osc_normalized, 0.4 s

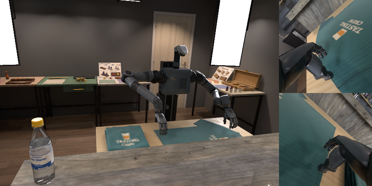R 476 -271 50, 1 0 -100, 100 -1 1, 65, tips 17 8 124, 27 88 125, 6 90 125, -16 90 121. L 477 326 51, 0 0 -100, -100 1 0, 66, tips 17 -7 124, 27 -89 125, 6 -89 125, -16 -90 121. Base. Camera 1677 -775 729, -93 24 -28, 24 97 3

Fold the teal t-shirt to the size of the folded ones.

[0.000, -0.001, -0.008, 0.000, 0.000, 0.000, -0.45, 0.000, 0.000, 0.000, 0.000, 0.000, 0.000, 0.000, 0.009, 0.000, 0.000, 0.000, 0.000, 0.000, 0.000, -0.008, 0.000, 0.000, 0.000, -0.45, 0.000, 0.026, -0.001, -0.001, -0.023, 0.002, 0.000, 0.000, 0.000, 0.000, 0.000, 0.000, 0.000, 0.000, 0.000]
